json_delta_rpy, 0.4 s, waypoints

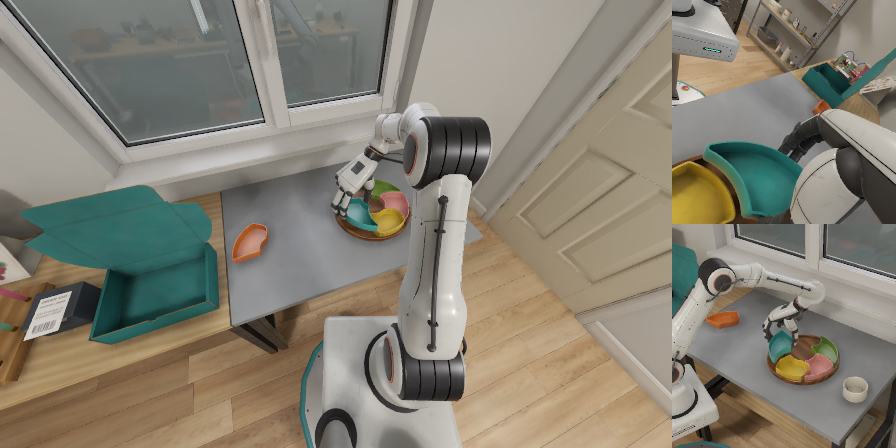R 573 81 89, -1 0 -100, -58 82 1, 90, tips 22 10 177, 34 122 178, 9 122 178, -14 61 79, -31 60 72. Base. Camera 16 156 727, 60 -1 -80, -1 -100 0

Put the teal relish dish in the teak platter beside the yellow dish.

{"arm": {"position": {"x": -0.5, "y": 0.7, "z": -8.8}, "rotation": {"roll": 0.0, "pitch": 0.1, "yaw": 0.0}, "grip": 0.56, "thumb": {"thumb_x": 2.4, "thumb_y": 32.8, "thumb_z": -3.0}, "index": {"index_x": -1.3, "index_y": -15.7, "index_z": -0.9}, "middle": {"middle_x": -0.3, "middle_y": -16.4, "middle_z": -2.2}, "ring": {"ring_x": -0.2, "ring_y": -0.4, "ring_z": 0.1}, "little": {"little_x": 0.8, "little_y": -0.6, "little_z": 0.6}}, "base": {"forward": -0.1, "left": 0.0, "turn_left": 0.0}}
